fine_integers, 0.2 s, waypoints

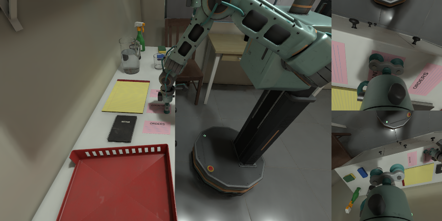R 408 -214 345, 0 0 -100, 0 100 0, 40. L 522 99 0, -1 1 -100, 0 100 1, 0. Camera 515 681 545, 2 -72 -69, -100 -5 3
40764,-21397,34530,-11,31395,-26,4000,52154,9869,13,-17,-31363,-131,0

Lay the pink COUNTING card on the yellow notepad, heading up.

40824,-21388,34491,-9,31404,-27,4000,52216,9937,400,-19,-31354,-128,0
